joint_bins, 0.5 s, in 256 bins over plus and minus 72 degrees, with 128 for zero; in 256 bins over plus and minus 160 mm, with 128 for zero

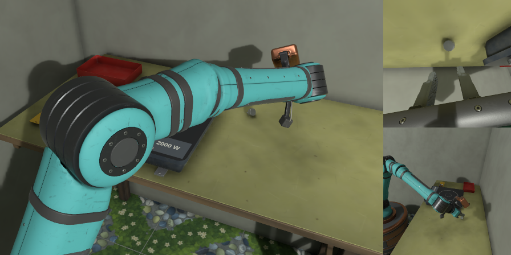R joints 2 25 83 55 60 -90, 972 127 80, 34 70 -62, -89 45 1, 36. Base. Camera 175 -365 639, 57 56 -59, 71 -70 1

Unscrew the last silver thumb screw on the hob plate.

117 120 132 70 100 221 83 128 128 128
